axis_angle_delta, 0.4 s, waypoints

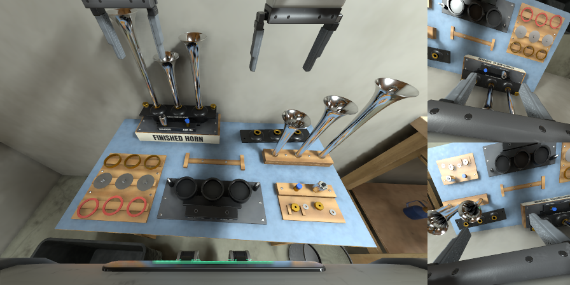R 442 -146 383, 0 0 -100, 0 100 0, 110. L 464 160 400, 0 0 -100, 0 100 0, 80. Base. Head 0 52. Camera 115 0 520, 62 0 -78, 0 -100 0

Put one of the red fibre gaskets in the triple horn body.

right position: 0.0 0.0 0.0
left position: -6.3 2.9 -9.5; rotation: 0.07 -0.07 -1.00 0.8; gripper: 4.7
base: 0.0 0.0 0.0
